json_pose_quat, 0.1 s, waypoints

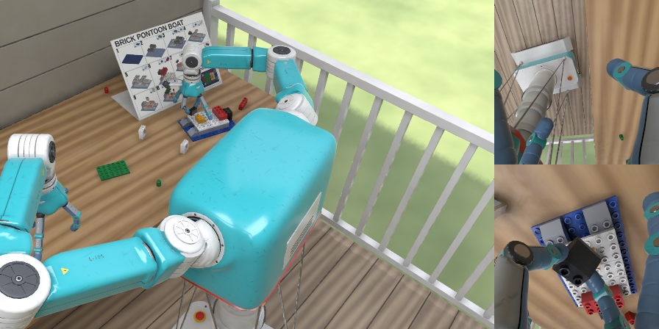R 482 -414 99, 0 0 -100, -7 -100 0, 25, tips 0 -19 122, 76 0 122, 0 19 122, -85 0 118. L 331 331 301, 0 0 -100, 87 49 0, 73, tips 0 43 123, 94 0 111, 0 -43 123, -93 0 111. Base. Camera -287 727 1134, 30 -66 -68, -86 -50 10
{"right": {"position": [0.482, -0.414, 0.099], "rotation": [0.002, 0.999, -0.037, -0.002], "gripper": 0.025, "thumb": [0.000, -0.019, 0.122], "index": [0.076, 0.000, 0.122], "middle": [0.000, 0.019, 0.122], "ring": [-0.085, 0.000, 0.118]}, "left": {"position": [0.331, 0.331, 0.301], "rotation": [0.002, 0.505, 0.863, 0.001], "gripper": 0.073, "thumb": [0.000, 0.043, 0.123], "index": [0.094, 0.000, 0.111], "middle": [0.000, -0.043, 0.123], "ring": [-0.093, 0.000, 0.111]}, "base": [0.000, 0.000, 0.000]}

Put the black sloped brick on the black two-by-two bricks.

{"right": {"position": [0.472, -0.432, 0.099], "rotation": [0.001, 0.986, -0.167, -0.003], "gripper": 0.010, "thumb": [0.000, 0.005, 0.106], "middle": [0.000, -0.017, 0.095], "ring": [-0.086, 0.000, 0.117]}, "left": {"position": [0.331, 0.330, 0.301], "rotation": [-0.003, 0.505, 0.863, 0.002], "index": [0.097, 0.000, 0.109], "ring": [-0.095, 0.000, 0.109]}}
